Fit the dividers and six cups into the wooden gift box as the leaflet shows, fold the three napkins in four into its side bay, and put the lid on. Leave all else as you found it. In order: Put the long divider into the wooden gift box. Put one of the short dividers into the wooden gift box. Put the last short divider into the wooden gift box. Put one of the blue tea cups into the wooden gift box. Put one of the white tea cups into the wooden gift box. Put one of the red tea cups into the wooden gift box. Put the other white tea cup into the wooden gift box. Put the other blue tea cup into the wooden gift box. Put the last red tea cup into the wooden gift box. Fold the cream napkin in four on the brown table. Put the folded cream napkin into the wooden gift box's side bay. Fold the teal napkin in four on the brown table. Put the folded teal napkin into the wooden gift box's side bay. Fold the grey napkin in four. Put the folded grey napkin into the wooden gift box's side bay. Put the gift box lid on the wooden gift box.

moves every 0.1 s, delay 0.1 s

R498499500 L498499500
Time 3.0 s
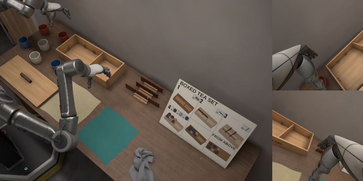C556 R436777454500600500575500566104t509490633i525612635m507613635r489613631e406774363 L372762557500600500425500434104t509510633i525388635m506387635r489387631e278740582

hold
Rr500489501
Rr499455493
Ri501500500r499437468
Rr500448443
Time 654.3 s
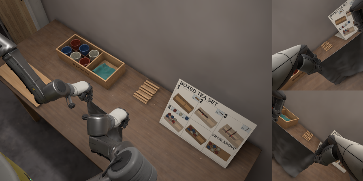C556 R471766380506600503560494579000t518545635i524555636m506553636r489551632e490669294 L431766415504600505431506427000t518455635i527444636m506446635r489448631e344668427

R511509512t502516494e509518508 L510509513t502484494
R510509513t502516494 L510509513t502484494
R510509513500500500500t502516494 L510509513500500500500t502484494
R510510512t502516494 L510510512499500501500t502484494
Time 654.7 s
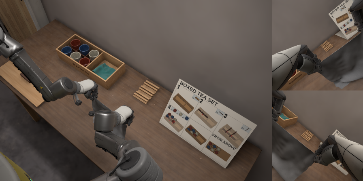C556 R476770386505600502560495580000t518545635i524555636m506553636r489551632e493675297 L436771421503600504431505427000t518455635i527444636m506446635r489448631e347672429

R510511512500500501500t502516494 L510510512t502484494
R510512511t502516494 L509511512t502484494
R509511511499500500500t502516494 L509511511500500500500t502484494
R509512511499500500500t502516494 L509512511499500500500t502484494
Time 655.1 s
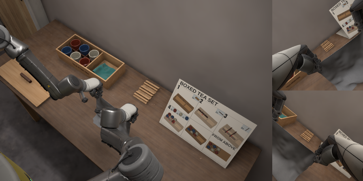C556 R481776392504600501561497579000t518545635i524555636m506553636r489551632e494679302 L440776426502600503431503427000t518455635i527444636m506446635r489448631e351677431

R508512511t502516494e500510513 L508513511499500500500t502484494
R508513511500500500500t502516494e499510514 L508513510t502484494
R509513511500500501500t502516494 L509513511500500500500t502484494
R509512510500501501500t502516494 L509513511t502484494e512511501
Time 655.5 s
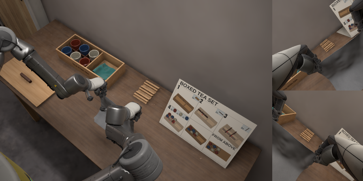C556 R485782397504600499560499580000t518545635i524555636m506553636r489551632e494683306 L445782431501600501431502427000t518455635i527444636m506446635r489448631e355682432

R509512510t502516494 L509513510499500501500t502484494e513511500
R509513510499500500500t502516494 L509512510t502484494e511512501
R509513511t502516494 L508513511t502484494e511514502
R508513511t502516494 L508513511500500500500t502484494
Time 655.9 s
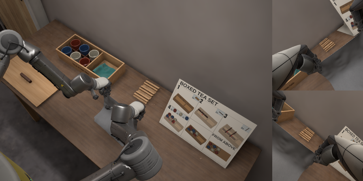C556 R490788402502600497561501579000t518545635i524555636m506553636r489551632e494687311 L449788436500600500431500427000t518455635i527444636m506446635r489448631e359686432

R508513511500500500500t502516494 L508513511499500500500t502484494
R508513511500500501500t502516494 L508513510t502484494
R509513510500500501500t502516494 L509512510500500500500t502484494
R508512510t502516494 L509512511500500501500t502484494
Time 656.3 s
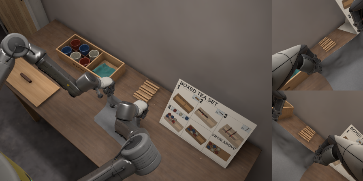C556 R494794407501600497561502579000t518545635i524555636m506553636r489551632e494693316 L453794441499600499431498428000t518455635i527444636m506446635r489448631e363692433

R508513510499500500500t502516494 L509513511t502484494
R508513510t502516494 L508513510500500500500t502484494e506523504
R508514510500500500500t502516494e496513514 L507514509t502484494e505525504
R507515509t502516494 L506515509t502484494e508522502
